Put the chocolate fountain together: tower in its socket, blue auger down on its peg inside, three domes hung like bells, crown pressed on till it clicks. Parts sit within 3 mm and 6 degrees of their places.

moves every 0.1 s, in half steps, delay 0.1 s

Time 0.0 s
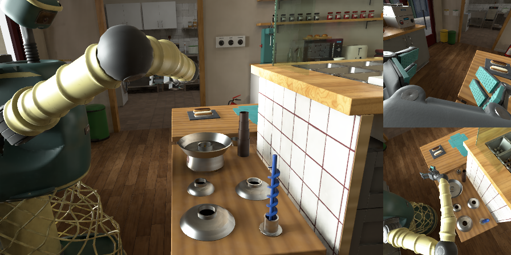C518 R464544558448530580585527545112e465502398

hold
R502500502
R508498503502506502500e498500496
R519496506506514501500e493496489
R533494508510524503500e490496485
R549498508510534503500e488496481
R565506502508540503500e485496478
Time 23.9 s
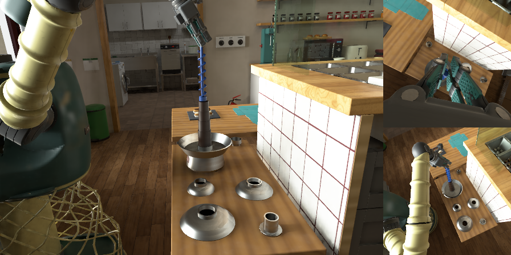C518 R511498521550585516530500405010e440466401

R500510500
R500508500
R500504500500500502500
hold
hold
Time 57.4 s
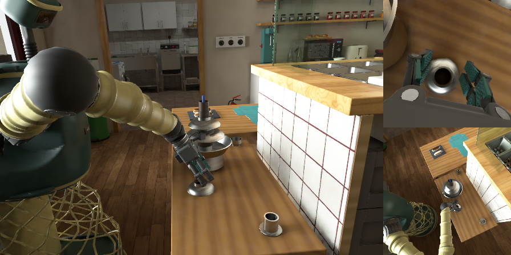C518 R506616471551586506510500401070e445512366

R496516500
R498510500500500500504
hold
hold
R500500502500500500474
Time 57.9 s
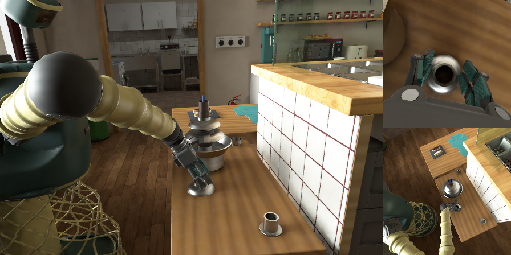C518 R505619471551586506510500401064e446513366

hold
hold
hold
R500488500
R500472500
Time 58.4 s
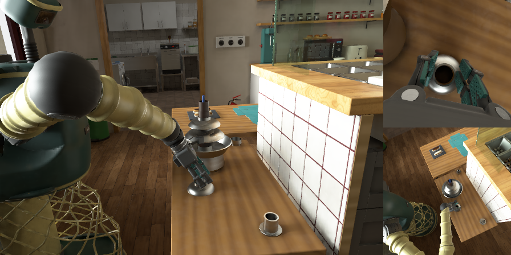C518 R505619471551586506510500401049e446513366

R498446504e481478492
R499418508498498500500e475466495
R501398512
R502392518500496500500
R503390524500496500500
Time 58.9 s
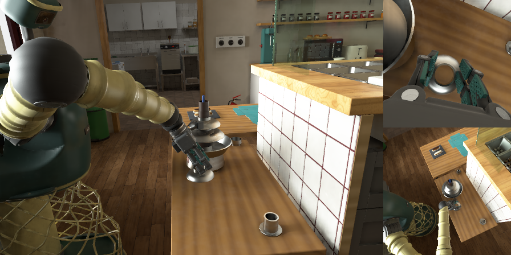C518 R505600473551586506511500401049e439503364

R501392528500494500500
R502392534500494500500
R505394538500492500500
R505396544500492500500
R506400548500492500500e495458529
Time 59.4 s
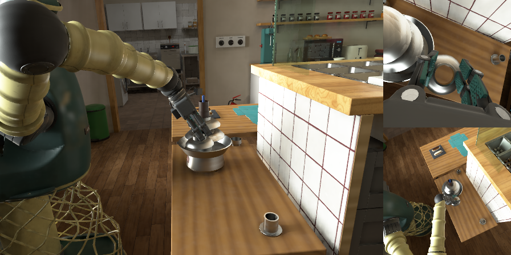C518 R506571481551586509518500402049e434489369

R506402552500490500500e500460532
R507406556500490500500e502458536
R508408564500490500500e507458543
R509414571500488500500
R511428575500486498500
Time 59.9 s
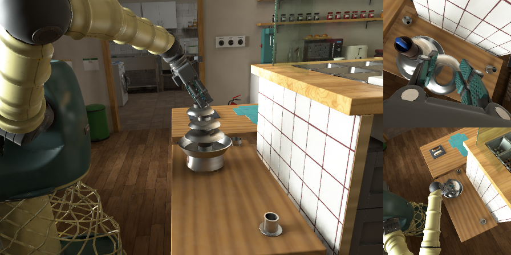C518 R508545496549586513526500403049e435478380

R511448577500486498500
R512482579502486500500
R512516581502486500500
R510542567502490500500
R505548544500494500500
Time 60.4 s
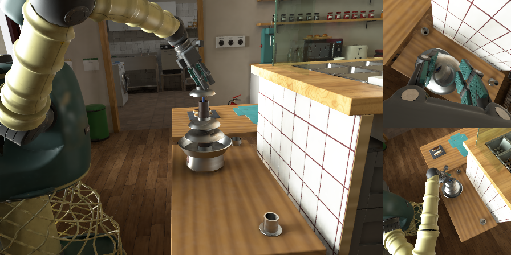C518 R511538515548586519537500407049e442473393

R501546522
R499540506
R500530502
R500514500
hold
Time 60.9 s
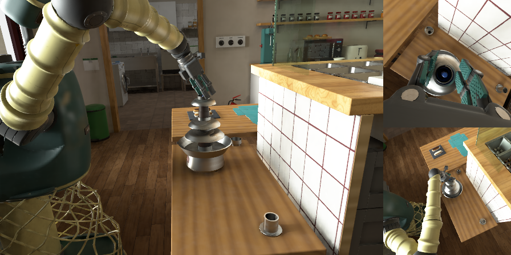C518 R512550522547586520539500408049e447475399

hold
hold
hold
R500504500
R498508500
R500510500
